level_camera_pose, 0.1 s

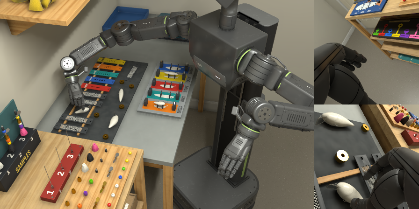R -377 1090 1210, 2 100 -3, 38 -4 -93, 21, tips 13 16 104, 13 63 105, 6 37 62, -9 34 55, -18 33 50. L 215 891 698, 0 100 0, 70 0 71, 81, tips 13 10 103, 18 -89 104, 3 -90 105, -11 -90 102, -24 -88 86. Base. Camera 1963, -1 67 74, 100 2 0
R406773552502600497538496407021t500500500i500500500m500500500r500500500l500500500 L554723425500600500570500571081t500500500i500500500m500500500r500500500l500500500 B500500500

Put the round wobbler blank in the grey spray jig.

R406773553501600497537496407021r500500499l501500499
